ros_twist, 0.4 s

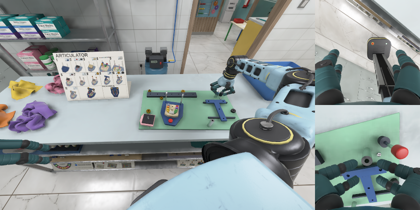R 338 -671 62, 0 0 -100, -72 -70 0, 32, tips 19 -24 109, 19 24 109, -19 24 109, -19 -24 109. L 350 216 275, 0 0 -100, 0 -100 0, 112, tips 19 66 131, 19 -66 131, -19 -66 131, -19 66 131. Base. Head -33 50. Camera 117 -44 574, 54 -35 -76, -55 -84 0

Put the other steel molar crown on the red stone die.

right_twist: {linear: {x: -0.001, y: 0.000, z: -0.054}, angular: {x: 0.00, y: 0.00, z: 0.00}}
right_gripper: {position: 0.031}
right_thumb: {thumb_x: 0.000, thumb_y: 0.000, thumb_z: 0.000}
right_index: {index_x: 0.000, index_y: 0.000, index_z: 0.000}
right_middle: {middle_x: 0.000, middle_y: 0.000, middle_z: 0.000}
right_ring: {ring_x: 0.000, ring_y: 0.000, ring_z: 0.000}
left_twist: {linear: {x: 0.000, y: 0.000, z: 0.000}, angular: {x: 0.00, y: 0.00, z: 0.00}}
left_gripper: {position: 0.112}
left_thumb: {thumb_x: 0.000, thumb_y: 0.000, thumb_z: 0.000}
left_index: {index_x: 0.000, index_y: 0.000, index_z: 0.000}
left_middle: {middle_x: 0.000, middle_y: 0.000, middle_z: 0.000}
left_ring: {ring_x: 0.000, ring_y: 0.000, ring_z: 0.000}
cmd_vel: {linear: {x: 0.000, y: 0.000}, angular: {z: 0.000}}
head: {pan: 0.00, tilt: 0.00}
